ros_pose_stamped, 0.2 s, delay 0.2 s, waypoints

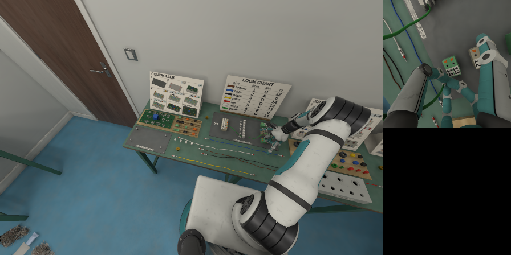R 586 -200 898, -5 24 -97, 20 -95 -25, 1, tips 0 -8 133, 89 -29 145, 5 5 131, -7 9 134, -93 -30 144. Base. Camera 11 203 1761, 53 14 -83, 25 -97 0
pose: {position: {x: 0.5865, y: -0.2003, z: 0.8976}, orientation: {x: -0.987, y: -0.105, z: 0.015, w: 0.123}}
gripper: {position: 0.0014}
thumb: {thumb_x: 0.0000, thumb_y: -0.0077, thumb_z: 0.1334}
index: {index_x: 0.0893, index_y: -0.0288, index_z: 0.1453}
middle: {middle_x: 0.0049, middle_y: 0.0046, middle_z: 0.1310}
ring: {ring_x: -0.0072, ring_y: 0.0091, ring_z: 0.1339}
little: {little_x: -0.0932, little_y: -0.0303, little_z: 0.1435}
base: {forward: 0.0000, left: 0.0000, turn_left: 0.000}

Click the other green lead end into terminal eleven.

pose: {position: {x: 0.5783, y: -0.2014, z: 0.9070}, orientation: {x: -0.987, y: -0.105, z: 0.014, w: 0.123}}
gripper: {position: 0.0000}
thumb: {thumb_x: 0.0000, thumb_y: -0.0011, thumb_z: 0.1279}
index: {index_x: 0.0908, index_y: -0.0293, index_z: 0.1441}
middle: {middle_x: 0.0020, middle_y: 0.0027, middle_z: 0.1285}
ring: {ring_x: -0.0021, ring_y: 0.0023, ring_z: 0.1282}
little: {little_x: -0.0891, little_y: -0.0289, little_z: 0.1448}
base: {forward: 0.0001, left: 0.0008, turn_left: 0.001}
